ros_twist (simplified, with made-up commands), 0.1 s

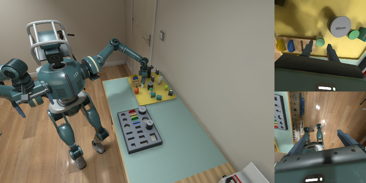R 355 -218 455, 0 0 -100, 0 -100 0, 110. L 188 638 83, 0 0 -100, 85 -53 0, 47. Base. Camera 1002 -220 984, -54 52 -66, 68 73 2

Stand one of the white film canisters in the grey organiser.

right_twist: {linear: {x: 0.000, y: 0.000, z: 0.000}, angular: {x: 0.00, y: 0.00, z: 0.00}}
right_gripper: {position: 0.110}
left_twist: {linear: {x: 0.001, y: -0.001, z: -0.079}, angular: {x: 0.00, y: 0.00, z: 0.00}}
left_gripper: {position: 0.047}
cmd_vel: {linear: {x: 0.000, y: 0.000}, angular: {z: 0.00}}
